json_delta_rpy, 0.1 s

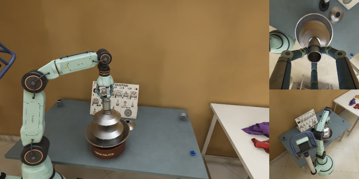R 238 -320 401, 0 0 -100, 1 -100 0, 34, tips 0 -24 146, 22 13 146, -22 13 146. Base. Camera -596 -556 913, 88 7 -47, 10 -99 4

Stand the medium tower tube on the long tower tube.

{"arm": {"position": {"x": 0.7, "y": -0.7, "z": -2.0}, "rotation": {"roll": -0.3, "pitch": 0.3, "yaw": 0.0}, "grip": 0.13}}
